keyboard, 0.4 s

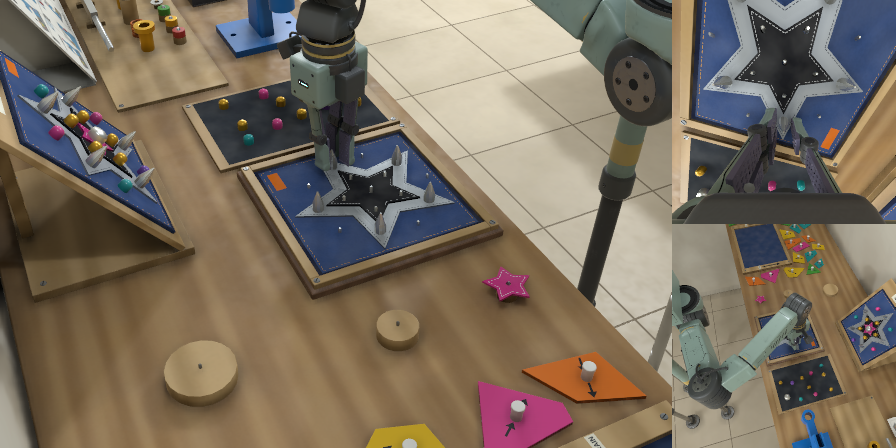R -16 644 897, 0 100 0, -73 0 -69, 18. Base. Camera 681, -1 65 76, 100 2 0

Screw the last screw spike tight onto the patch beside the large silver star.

> d1 f1 q51
